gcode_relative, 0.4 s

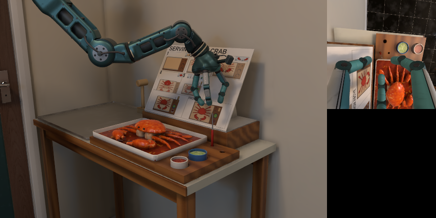R 546 -340 179, -1 -23 -97, -98 19 -4, 52, tips 0 -35 152, 29 17 152, -29 17 152. Base. Camera -120 -1235 434, 47 85 -25, 87 -49 -2

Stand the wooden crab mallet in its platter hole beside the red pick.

G91 G1 X-3.2 Y19.3 Z24.2 A-11.3 B9.1 C17.4 S58.1
